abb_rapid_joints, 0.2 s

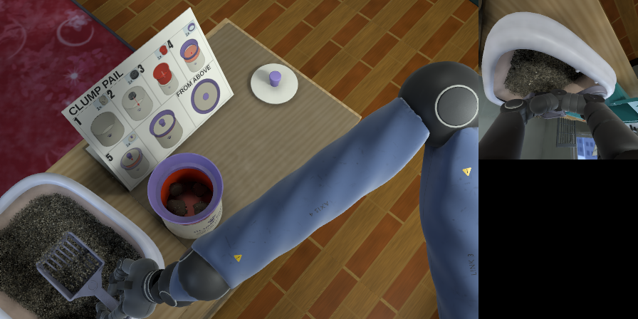R joints 127 26 -118 125 -38 -12 51, 714 97 184, 46 47 -76, -73 68 -2, 0, tips 0 -2 164, 15 -22 122, -15 32 178. Torso joints 532. Base. Camera 444 -29 1173, 30 -26 -92, -65 -76 0
MoveAbsJ [126.6,25.7,-117.8,124.8,-38.2,-11.7,50.7], vmax, fine, tool0;
g_MoveTo 0.0;
Set_thumb [0.0,-1.9,164.0];
Set_index [15.2,-22.5,122.3];
Set_middle [-15.2,32.3,178.3];
Set_torso [531.6];
Set_base [0.0,0.0,0.0];

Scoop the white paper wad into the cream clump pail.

MoveAbsJ [126.6,22.2,-116.2,122.6,-39.8,-8.0,54.2], vmax, fine, tool0;
Set_thumb [0.0,2.8,162.0];
Set_index [15.2,-24.2,122.2];
Set_middle [-15.2,16.5,173.2];
Set_torso [530.5];
Set_base [0.0,-0.9,-0.2];
